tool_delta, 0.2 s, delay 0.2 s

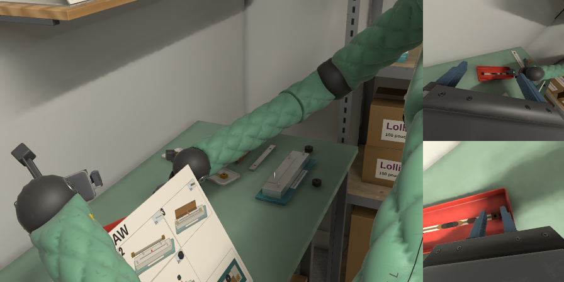R -143 723 1146, -37 82 44, 77 1 64, 31. L -282 456 798, -20 38 90, 93 -22 30, 110. Base. Camera 1584, -1 42 91, 100 3 0

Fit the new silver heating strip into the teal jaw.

R562527469505489560500 L500501500
